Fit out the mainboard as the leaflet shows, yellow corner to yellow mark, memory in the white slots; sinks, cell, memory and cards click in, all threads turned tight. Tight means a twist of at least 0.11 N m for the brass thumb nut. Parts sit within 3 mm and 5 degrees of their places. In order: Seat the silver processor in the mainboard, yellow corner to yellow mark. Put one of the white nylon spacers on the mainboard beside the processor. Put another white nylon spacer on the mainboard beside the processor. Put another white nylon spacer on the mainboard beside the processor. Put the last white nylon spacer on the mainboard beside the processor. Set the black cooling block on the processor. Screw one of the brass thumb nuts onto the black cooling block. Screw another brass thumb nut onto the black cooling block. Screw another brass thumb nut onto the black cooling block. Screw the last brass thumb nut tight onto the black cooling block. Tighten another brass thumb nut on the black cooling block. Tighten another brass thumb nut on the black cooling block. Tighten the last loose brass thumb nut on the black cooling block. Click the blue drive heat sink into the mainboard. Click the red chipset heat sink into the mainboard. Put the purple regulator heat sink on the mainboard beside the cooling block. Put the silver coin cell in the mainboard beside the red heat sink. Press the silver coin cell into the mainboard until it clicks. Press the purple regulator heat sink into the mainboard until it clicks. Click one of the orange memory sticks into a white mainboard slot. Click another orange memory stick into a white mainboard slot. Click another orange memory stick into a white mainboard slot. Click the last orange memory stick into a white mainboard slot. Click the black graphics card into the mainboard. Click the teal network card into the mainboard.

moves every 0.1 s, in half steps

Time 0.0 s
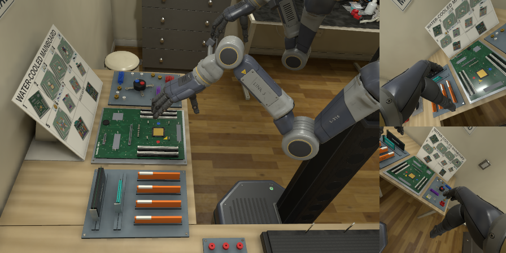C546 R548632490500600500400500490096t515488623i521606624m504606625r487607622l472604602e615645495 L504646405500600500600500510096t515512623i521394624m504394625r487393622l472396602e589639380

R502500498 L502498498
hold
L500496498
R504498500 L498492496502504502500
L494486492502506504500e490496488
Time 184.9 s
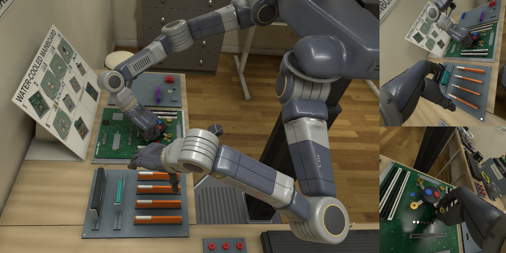C546 R481696424500600500596500472010t515534624i524558625m507560625r490540565l479540558e501633485 L496659357500600500576500435096t515512623i521394624m504394625r487393622l472396602e582638322

R500498502500504500500r500500497l501500497
R502498502i498492497m499491496r500500497
R502498502500504500500r500500497l500500498
R502498502500506500500r500500497l500500498e498494506
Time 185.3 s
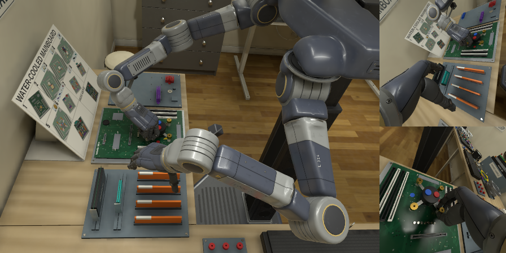C546 R481696424501600500595499469009t515535624i524558625m505560625r490540561l479540555e501633486 L496659357500600500576500435096t515512623i521394624m504394625r487393622l472396602e582638322

R502498502500518500500r500500497l500501498
R502498502500534502500
R502498504498542502500r500501498l500501498
R502496504498542500500
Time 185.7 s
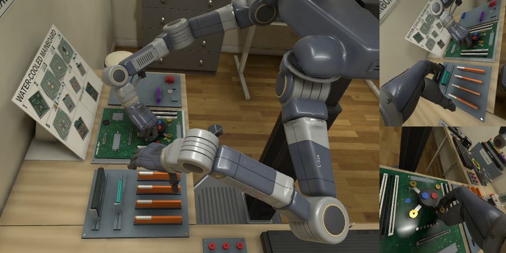C546 R481696424500600500585500447008t513535623i524557625m505560625r490540558l479541553e502635493 L496659357500600500576500435096t515512623i521394624m504394625r487393622l472396602e582638322

R502496502500526500500
R502498502500510500500t504515495i498492498m500491497r499501498l500501498
Rt505517494i498491498m500489496
Rt506520493i498490497m500488495r500501499
Rt506521492i498490496m500488494r500502499
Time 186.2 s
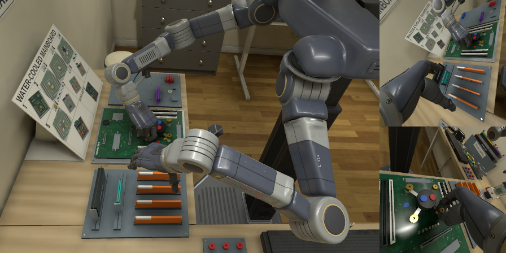C546 R481696424500600500580500440007t512536623i524556625m506559625r490542556l478542551e503637497 L496659357500600500576500435096t515512623i521394624m504394625r487393622l472396602e583638322

R500498502
R500498502500502500500t507521492
R502498502500518500500
R502498502500534500500e509510534
R502498502500526500500
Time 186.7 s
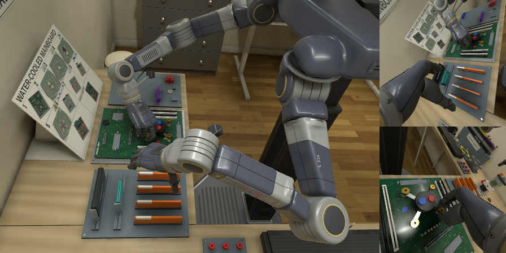C546 R481696424501600500570500428007t512536623i524556625m506560625r490543556l478542551e504639501 L496659357500600500576500435096t515512623i521394624m504394625r487393622l472396602e582638322

hold
hold
hold
R500498502500528502500t509521491
